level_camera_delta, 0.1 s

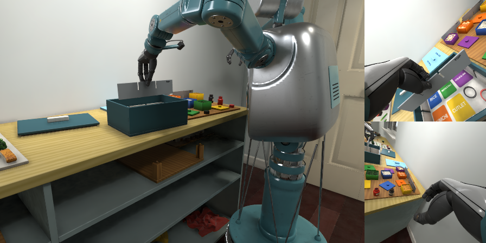R 343 26 1552, -17 95 -28, -98 -15 11, 48, tips 15 15 124, 21 78 126, 4 78 125. L -134 97 906, -5 100 5, 65 7 -76, 0, tips 15 -42 124, 24 -54 125, 6 -54 125. Base. Camera 1068, 1 27 96, 100 -2 0

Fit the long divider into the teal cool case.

R500500500500500500501t500499500i500500500m500500500 L500508499503501509500t508453466i493525486m497527482 B500500500
